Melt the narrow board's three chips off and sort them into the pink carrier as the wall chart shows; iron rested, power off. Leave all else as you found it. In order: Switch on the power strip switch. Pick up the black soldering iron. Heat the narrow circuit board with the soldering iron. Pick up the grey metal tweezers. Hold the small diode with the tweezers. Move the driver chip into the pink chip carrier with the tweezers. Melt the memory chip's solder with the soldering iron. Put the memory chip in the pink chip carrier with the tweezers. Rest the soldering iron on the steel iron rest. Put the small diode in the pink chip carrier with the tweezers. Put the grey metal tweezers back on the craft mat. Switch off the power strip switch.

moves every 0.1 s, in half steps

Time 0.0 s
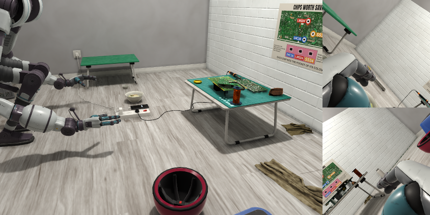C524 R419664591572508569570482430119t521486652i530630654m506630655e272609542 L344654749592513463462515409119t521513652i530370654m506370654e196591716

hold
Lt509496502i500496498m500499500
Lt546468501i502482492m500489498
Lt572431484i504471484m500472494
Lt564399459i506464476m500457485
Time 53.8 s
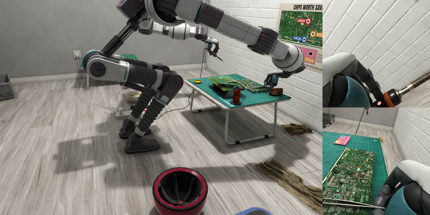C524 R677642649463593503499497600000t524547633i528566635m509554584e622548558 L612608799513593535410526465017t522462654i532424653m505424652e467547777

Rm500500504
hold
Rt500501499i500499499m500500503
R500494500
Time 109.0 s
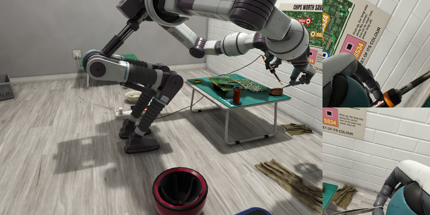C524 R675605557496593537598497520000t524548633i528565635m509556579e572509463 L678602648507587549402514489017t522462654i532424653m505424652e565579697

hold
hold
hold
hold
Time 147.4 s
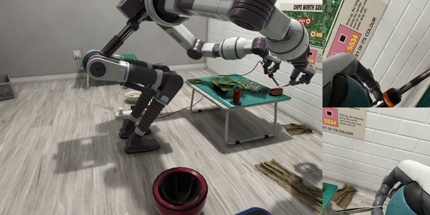C524 R675605557496593537598497520000t526548633i529565635m509556579e572509463 L679612655507587549402514489017t522461654i532424653m505424652e561582700

L473500500e488506513
L473500498
L475500499
L479502502
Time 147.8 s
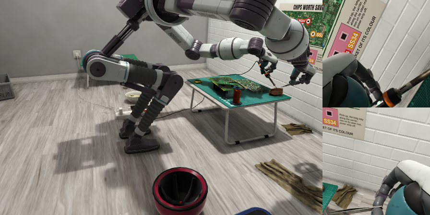C524 R675605557496593537598497520000t526548633i529565635m509556579e572509463 L673612655507587549402514489017t522461654i532424653m505424652e558584703

L492502504
L508502507
L520502504
L524500503
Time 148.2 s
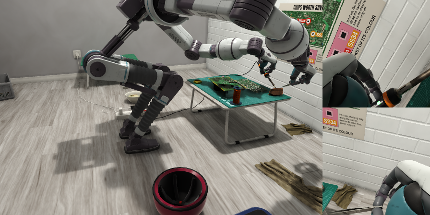C524 R675605557496593537598497520000t526548633i529565635m509556579e572509463 L674613656507587549402514489017t522461654i532424653m505424652e558584703

L527500502
L527498502
L525500500
L525498501
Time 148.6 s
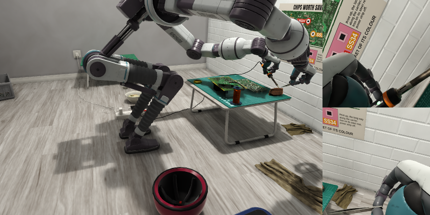C524 R675605557496593537598497520000t526548633i529565635m509556579e572509463 L679613657507587549402514489017t522461654i532424653m505424652e561582700

L516490501
L510480501e511488504
L503474499501500498500e511488506
L502476501
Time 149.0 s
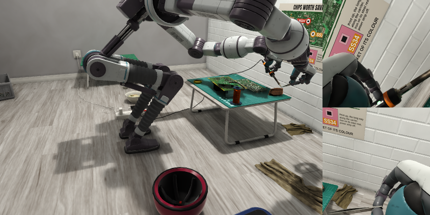C524 R675605557496593537598497520000t526548633i529565635m509556579e572509463 L682610657507587550402514489017t522461654i532424653m505424651e563580700

L500486500
hold
hold
R500502515 L489492507500498500500
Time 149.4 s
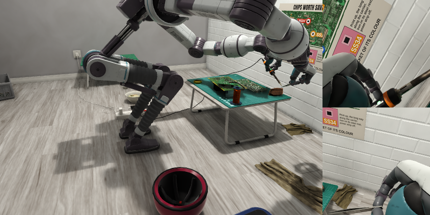C524 R675605557496593537598497520000t526548633i529565635m509556579e572509463 L682608657507587550402514489017t522461654i532424653m505424651e563579700

R498506533 L478486518501496498500
R496510560 L461486536501494498500
R494514580 L446494552501490496500
R492518598 L434504563501488496500e448522559
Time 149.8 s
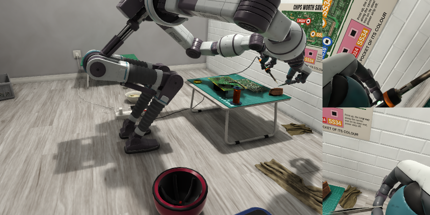C524 R674607568496593537598497520000t526548633i529565635m509556579e578511467 L675606664507586550403516485017t522461654i532424653m505424651e558582706

R492520605 L427512567501488496500e438522562
R494520607 L423516570502488494500e433522561
R494518607t502508496i500493497 L422518570502486494500e430522558
R492518606500498500500 L423520572501486496500e430520556
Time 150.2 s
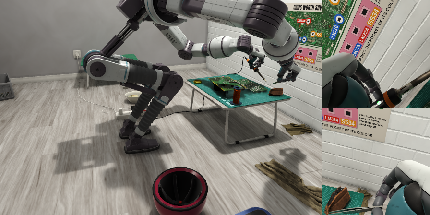C524 R673611590496593537598497520000t526548633i529565635m509556579e589518476 L659609678506586551405521476017t522461654i532424653m505424651e544587719

R492518606 L423520572501486496500e429516553
R492520606 L423518570501486496500e427512553
R494520607e552536567 L427516565501488496500e431510547
R494520607e549536570 L450522539501490498500e452510525
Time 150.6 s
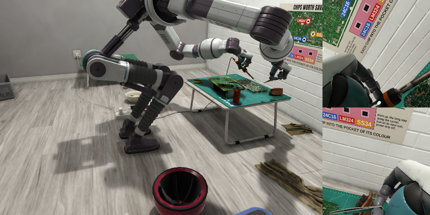C524 R672615612495593537598497521000t526548633i528565635m509556579e601526489 L643612693505586552408524468017t522461654i532424653m505424651e529589730

R492520605e547538571 L474528509503494499500e477510501
R494520592e538536566 L494526486e498510487
R494520578501498498500e530532558 L502522482
R498522547 L504510489
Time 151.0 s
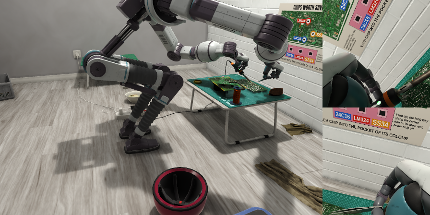C524 R670620631495593537598497521000t526548633i528565635m509556579e609533503 L640618692504585553409525466017t522461654i532424653m505424651e526591730

R498524518
R499518502 L501498498
R500506500
hold
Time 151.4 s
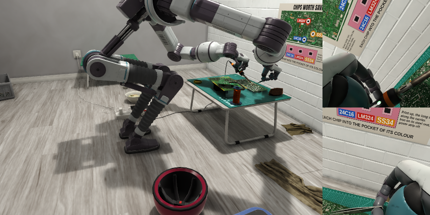C524 R670623634495593537598497522000t526548633i528565635m509556579e610536505 L640618692504585553409525466017t522461654i532424653m505424651e526592729

hold
hold
hold
L500508500
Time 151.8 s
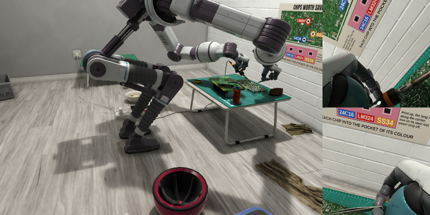C524 R670623634495593537598496521000t526548633i528565635m509556579e609536505 L640618692504585553409525466017t522461654i532424653m505424651e526592729

L499516502499502502500
L499518502501504503500
L499512502501504503500
hold
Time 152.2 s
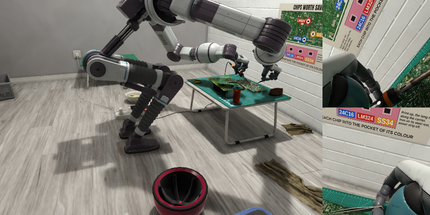C524 R670623634495593537598496521000t526548633i528565635m509556579e609536505 L640621692504585553408524468017t522461654i532424653m505424651e525592729

L500502500
hold
hold
L495496496
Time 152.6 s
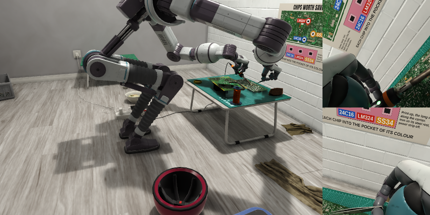C524 R670623634495593537598496521000t526548633i528565635m509556579e609536505 L640622692504585553408524468017t522461654i532424653m505424651e525592729

L490492493
L490494493
L491498495
Rt501508497 L492500498
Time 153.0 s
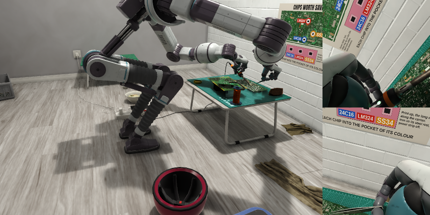C524 R670623634495593537598496521000t526548633i528565635m509556579e609536505 L639621691504585553408524468017t522461654i532424653m505424651e525593729

hold
L498498499
hold
hold
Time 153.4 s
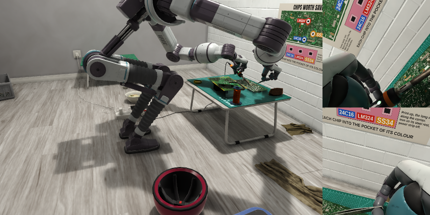C524 R670623634495593537598496521000t526548633i528565635m509556579e609536505 L638621691504585553408524468017t522461654i532424653m505424651e524593729

hold
hold
hold
hold
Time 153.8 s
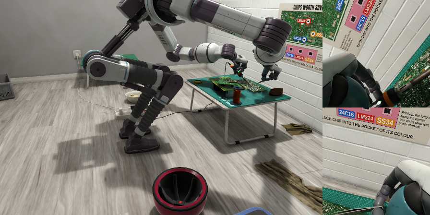C524 R670623634495593537598496521000t526548633i528565635m509556579e609536505 L638621691504585553408524468017t522461654i532424653m505424651e524593729

hold
hold
hold
hold
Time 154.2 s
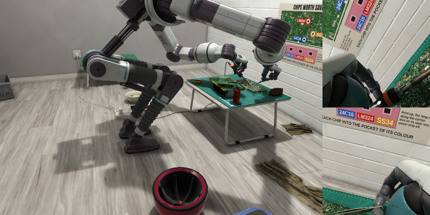C524 R670623634495593537598496521000t526548633i528565635m509556579e609536505 L638621691504585553408524468017t522461654i532424653m505424651e524593729

hold
hold
hold
hold
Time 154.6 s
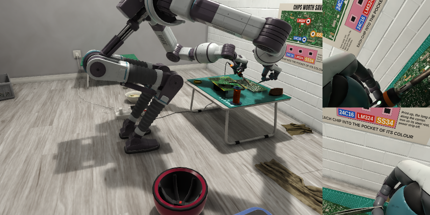C524 R670623634495593537598496521000t526548633i528565635m509556579e609536505 L638621691504585553408524468017t522461654i532424653m505424651e524593729

hold
hold
hold
hold
